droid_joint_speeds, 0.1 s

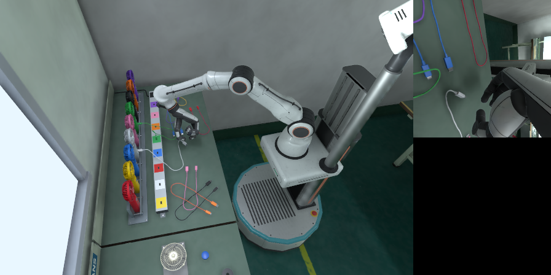R joints 28 51 67 -131 -121 -18, 576 -204 68, 12 64 -76, -92 -21 -32, 8, tips 24 45 154, 25 88 157, 9 62 106, -14 57 94, -30 56 85. Torso joints 479. Base. Camera 675 661 1137, -15 -62 -77, -97 24 -1

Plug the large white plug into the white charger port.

[-0.25, 0.12, -0.17, -0.39, -0.20, 0.07, 0.94, 0.000, 0.000, 0.000, 0.000, 0.000, 0.000, 0.000, 0.000, 0.000, 0.000, 0.000, 0.000, 0.000, 0.000, 0.000, 0.000, 0.000, 0.000, 0.00]
